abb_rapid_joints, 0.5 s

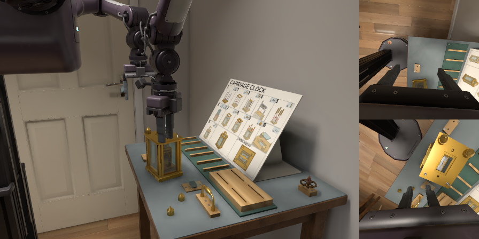R joints 106 22 -125 122 -58 -1 52, 346 -81 162, 0 0 -100, 74 67 0, 31. L joints 113 62 -122 136 -75 -1 71, 331 230 222, 0 0 -100, 100 1 0, 91. Torso joints 881. Base. Camera 168 -739 411, 30 91 -28, 95 -32 0
T_ROB_R: MoveAbsJ [106.4,21.9,-125.4,121.6,-57.6,-1.4,52.4], vmax, fine, tool0;
T_ROB_R: g_MoveTo 30.9;
T_ROB_L: MoveAbsJ [113.1,62.2,-121.9,135.7,-74.5,-0.5,71.0], vmax, fine, tool0;
T_ROB_L: g_MoveTo 91.5;
Set_torso [880.7];
Set_base [0.0,0.0,0.0];

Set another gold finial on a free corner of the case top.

T_ROB_R: MoveAbsJ [100.8,30.8,-126.0,120.0,-58.9,-6.3,-1.1], vmax, fine, tool0;
T_ROB_L: MoveAbsJ [113.7,62.3,-121.6,135.9,-75.0,0.2,71.1], vmax, fine, tool0;
Set_torso [876.8];
Set_base [-0.1,-0.1,0.0];
